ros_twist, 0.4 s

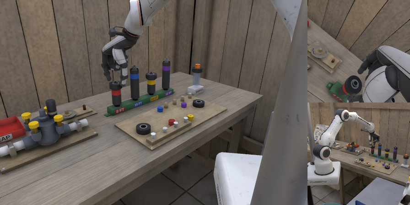R 569 551 933, 0 1 -100, 57 82 1, 45, tips 22 21 177, 21 112 178, 9 62 106, -14 58 93, -30 56 84. Base. Camera -270 280 1218, 90 12 -41, 13 -99 1

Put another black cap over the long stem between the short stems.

twist: {linear: {x: -0.113, y: -0.112, z: 0.042}, angular: {x: -0.02, y: -0.01, z: 0.32}}
gripper: {position: 0.045}
thumb: {thumb_x: 0.000, thumb_y: 0.000, thumb_z: 0.000}
index: {index_x: 0.000, index_y: 0.000, index_z: 0.000}
middle: {middle_x: 0.000, middle_y: 0.000, middle_z: 0.000}
ring: {ring_x: 0.000, ring_y: 0.000, ring_z: 0.000}
little: {little_x: 0.000, little_y: 0.000, little_z: 0.000}
cmd_vel: {linear: {x: 0.000, y: 0.000}, angular: {z: 0.000}}
